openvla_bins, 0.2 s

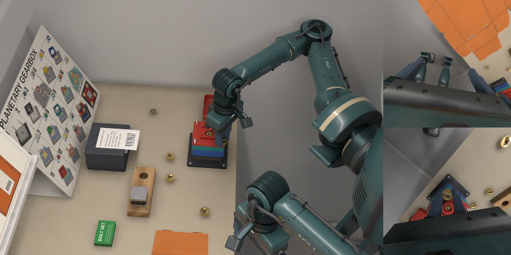R 86 32 1599, -2 69 72, -62 56 -55, 23. L 132 260 1173, -2 69 72, -54 -61 58, 110. Base. Camera 1268, 2 -69 -72

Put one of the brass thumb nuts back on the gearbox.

127 128 128 126 189 190 30 128 128 128 128 128 128 255 128 128 128
